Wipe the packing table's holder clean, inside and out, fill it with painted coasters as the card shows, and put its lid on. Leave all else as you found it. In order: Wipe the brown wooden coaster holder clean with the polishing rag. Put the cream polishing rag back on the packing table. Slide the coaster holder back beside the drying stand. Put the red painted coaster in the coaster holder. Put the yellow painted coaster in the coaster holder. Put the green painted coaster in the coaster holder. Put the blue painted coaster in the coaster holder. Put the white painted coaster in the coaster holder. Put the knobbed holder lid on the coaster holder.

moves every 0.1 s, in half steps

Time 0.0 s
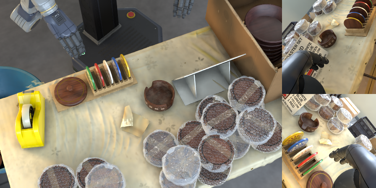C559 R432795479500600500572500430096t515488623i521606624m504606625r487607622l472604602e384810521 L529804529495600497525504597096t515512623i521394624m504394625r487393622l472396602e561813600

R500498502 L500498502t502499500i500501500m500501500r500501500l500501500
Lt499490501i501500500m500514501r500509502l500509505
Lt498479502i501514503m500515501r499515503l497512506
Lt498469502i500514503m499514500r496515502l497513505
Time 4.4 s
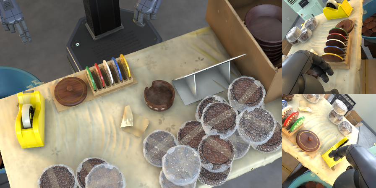C559 R387795494500600500546500411096t515488623i523606624m506606625r490540566l479539560e355810548 L495804511495600499554504584025t515471624i521428626m504435625r491466562l482472571e548813568

Lr499497498l501499496
Lr499497498l501499496
Lr499498498l501499496
Ll501499496
Ll501498497
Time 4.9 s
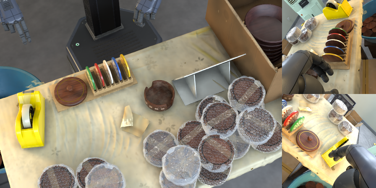C559 R387795494500600500546500411096t515488623i523606624m506606625r490540566l479539560e355810548 L495804511495600499554504584025t515471624i521428626m504435625r490463559l482470564e548813568

Ll501498497
Ll500498497
Ll500498497e478514496
Ll500498497e455526490
Ll501498497e443530489
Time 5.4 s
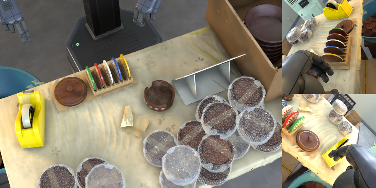C559 R387795494500600500546500411096t515488623i523606624m506606625r490540566l479539560e355810548 L495804511494600499554504584025t515471624i521428626m504435625r490463559l480467561e543815567

Ll500498497e443526489
Ll500498497e443522491
Ll500498497e443518491
Ll500498497e445514491
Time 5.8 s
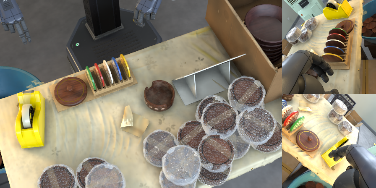C559 R387795494500600500546500411096t515488623i523606624m506606625r490540566l479539560e355810548 L495804511494600499554504584025t515471624i521428626m504435625r490463559l479465557e531821565

Ll500498498
Ll500498498
hold
hold
hold
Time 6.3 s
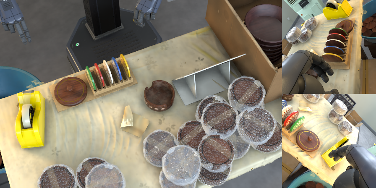C559 R387795494500600500546500411096t515488623i523606624m506606625r490540566l479539560e355810548 L495804511495600499554504584025t515471624i521428626m504435625r490463559l479463555e527821564

R536506479496492496500t500503501i500494501m500497500 L504502478494492501500e510500505
R572512457493484493500t500511501i500485501m500488500 L510508455488484503500e513504509
R589514448491480491500t500512501i501486501m500488500 L513512445488482503500e507506509
R589514448491480491500t500512500i501489500m500488500 L511510447488482503500
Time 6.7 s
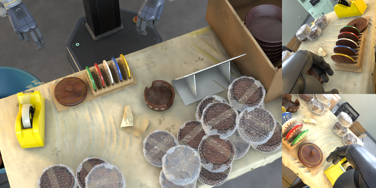C559 R402798484506600496556493417078t515499624i524591626m506595625r490540566l479539560e359812542 L496806501494599492545511589025t515471624i521428626m504435625r490463559l479463555e529822566

R585514450491480491500t500511500i500489500m500488500e517502473 L511508449486482503500
R585514450489480491500t500513500i500489500m500488500e512498475 L511510449484482503500
R585512450489480489500t500513500i500489500m501488500e523506466 L509510447486482503500
R587514448489480489500t500511500i500495500m501489500e534512461 L509510447486482503500e484508503
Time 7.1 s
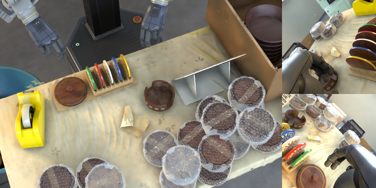C559 R421801472514599491567484427049t515514624i524577626m506579625r490540566l479539560e364813535 L499808488493598481532520592025t515471624i521428626m504435625r490463559l479463555e527824567

R585514446491482489500t500503500i500495500m500495500e542512460 L511508447486482503500e480508504
R585514448491480491500t500502500m500496500e550516458 L511510447486482503500
R585514448489480491500l500500499e548512460 L511510447486482503500
R585514448489480489500t500509499i499495499m500494499r500500498l500501498 L511512449488482503500
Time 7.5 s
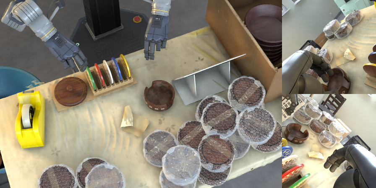C559 R440805460522597487576475439041t515518624i524573626m507574625r490540566l479539560e373815525 L501811475495595471519530594025t515471624i521428626m504435625r490463559l479463555e524825567

R585514448489482489500t500502500i500499500m500499500r499500500l500500499 L511512449490482501500
R585514448489482491500i500501500m500501500 L511512447492482501500
R585514446489480491500r500500501l500500501 L513516449500486502500
R585514446491480491500t500499500i500502500 L512522453508490501500
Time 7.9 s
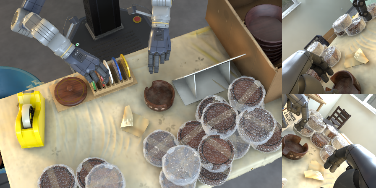C559 R459808448530594485582466453039t515520624i524573625m507573625r490540566l478539559e383814517 L504814463497595469508531595025t515471624i521428626m504435625r490463559l479463555e522823564

R582520443494484495500i500501500e548476454 L512524455514492499500
R578528441498486504500e551462449 L514526457520494498500
R572540438504490518500 L514526461524496498500
R564548438511494531500 L513526467526498498500
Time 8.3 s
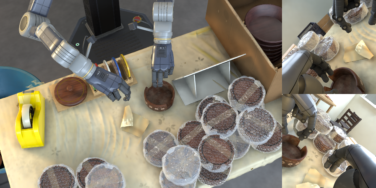C559 R475816435524597491588475461039t515520624i524574625m507574625r490540566l478539560e395807506 L506821454499599485505515599025t515471624i521428626m504435625r490463559l479463555e521813556

R552548443513498535500 L510524475524500498500
R541544452513500535500 L510520479520500500500
R527534464511500529500 L507514485516500499500
R514514483504500516500 L503506494
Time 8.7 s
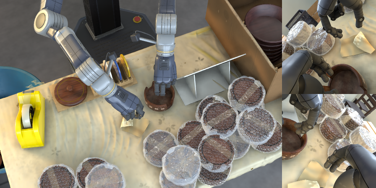C559 R482826425501600501592499461039t515520624i524574625m507574625r490540566l478539560e413791496 L508825450500600500505500600025t515471624i521428626m504435625r490463559l479463555e520802549

R502500496
R498496502 L500498504
hold
hold
hold
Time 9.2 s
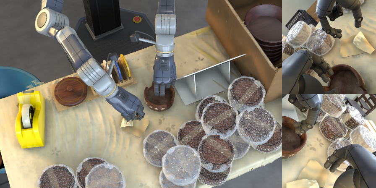C559 R482826425500600500592500461039t515520624i524574625m507574625r490540566l478539560e415790495 L508825450500600500505500600025t515471624i521428626m504435625r490463559l479463555e519801549

R502496504 L504500502
hold
hold
L500498504
hold
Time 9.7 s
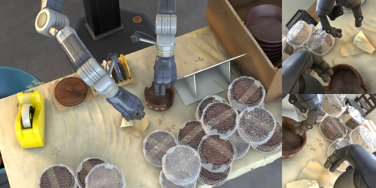C559 R482825425500600500592500460039t515520624i524574625m507574625r490540566l478539560e415790495 L508826450500600500505500600025t515471624i521428626m504435625r490463559l479463555e520801549

R502500504 L500500504
R501526506 L500522504
R503560506 L499552506
R504564504 L499556506
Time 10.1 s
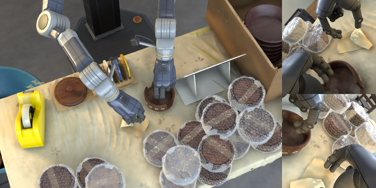C559 R483834426500600500592500461039t515520624i524574625m507574625r490540566l478539560e415793497 L508833451500600500505500600025t515471624i521428626m504435625r490463559l479463555e519804550

R502546502 L500542504
R500534504 L500530504
R500532504 L500528504
R502520504 L502518502
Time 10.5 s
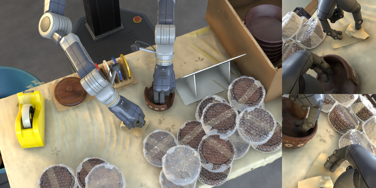C559 R483842426500600500592500460039t515520624i524574625m507574625r490540566l478539560e416797498 L508840451500600500505500600025t515471624i521428626m504435625r490463559l479463555e519808552

R502506502 L502506502
hold
hold
hold
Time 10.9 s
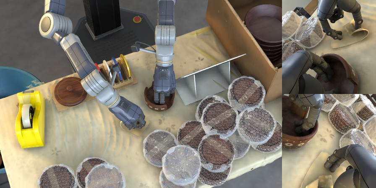C559 R483842425500600500592500460039t515520624i524574625m507574625r490540566l478539560e416798498 L508840451500600500505500600025t515471624i521428626m504435625r490463559l479463555e519808552

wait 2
L498496504
hold
L500498502
hold
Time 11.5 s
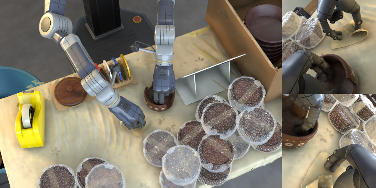C559 R483842425500600500592500460039t515520624i524574625m507574625r490540566l478539560e416798498 L508840451500600500505500600025t515471624i521428626m504435625r490463559l479463555e519808552

hold
R500500504t500505500i500495500m500495500
hold
Rt500505500i500494500m500495500
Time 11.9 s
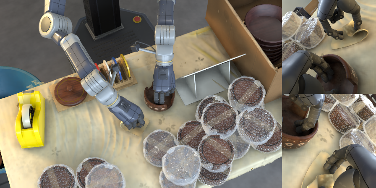C559 R483842426500600500592500460032t515523624i524569626m507569625r490540566l478539560e416798498 L508840451500600500505500600025t515471624i521428626m504435625r490463559l479463555e519808552

Rt500505500i500494500m500495500
Rt500505500i500494500m500495500
Rt500505500i500494500m500495500
R502502502t500506500i500494500m500495500
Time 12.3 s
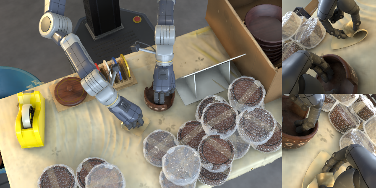C559 R483842426500600500592500460022t515525625i524562626m507563625r490540566l478539560e416798498 L508840451500600500505500600025t515471624i521428626m504435625r490463559l479463555e519808552

Rt500506500i500494500m500495500
Rt500507500i500494500m500495500 Lt500502500i500497500m500497500
Rt500502499i500494500m500495500 Lt500509500i500488500m500492500
Ri500494500m500495500 Li500488500m500492500
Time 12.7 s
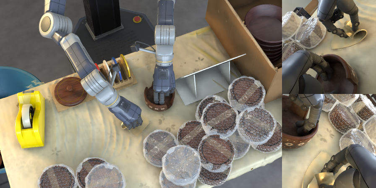C559 R483842426500600500592500460013t515527625i524555626m507557625r490540566l478539560e417798498 L508840451500600500505500600037t515476625i521420626m504430625r490463559l479463555e519808552

Ri500493499m500495500 Li500489500m500494500
Ri500493499m500494500 Lt500504500m500495500
Rm500494500 Lt501507500m499492500
Rm500494500 Lt501510500m499491500
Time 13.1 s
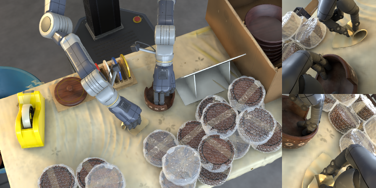C559 R483842425500600500592500460006t515527625i524546624m507550626r490540566l478539560e417798498 L508840451500600499505500600041t515476624i521412626m504429625r490463559l479463555e519808552

Rt501511498i499497499m499496498r500500499 Lt501513500m498490501
Rt502524493i497493496m499492494r500500497l501500498 Lt501517500m498489501
Rt504534487i495488494m498486491 Lt501520500m499488502
Rt504533486i495486493m498486492r500500497l501500497 Lt502521500m500487502
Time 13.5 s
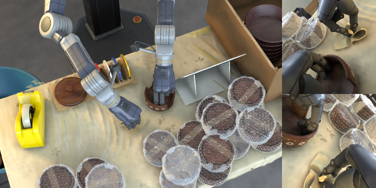C559 R483842425500600500592500460000t515534624i524546624m506546624r490540564l479539558e417798498 L508840450500600499505501600042t515477624i521413626m504429625r490463559l479463555e519808552

Rm498487492r500500497
Rt504532486m498486492r500500497l501500497
Rt504533485r500500497
R501492508r500500497l500500498 L499500510502504500500
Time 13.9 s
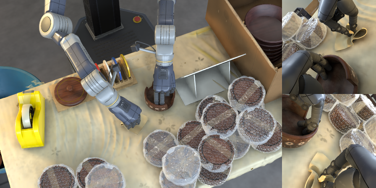C559 R483842426500600500592500460000t515534624i523545624m506546624r490540560l479539555e417798498 L508840451500600499505501600042t515478624i521413626m504430625r490463559l479463555e519808552

R504464522498500496500m498485491l500500498e474500500 L493500531502510500500
R506436541497500490500r500501497l500500498 L487502551502516500500
R510434567496500484500l500501498 L484502563502518500500t500502500i500498499m500495500
R514448584494498479500 L486500565502518500500t500503500i500496499m500492500
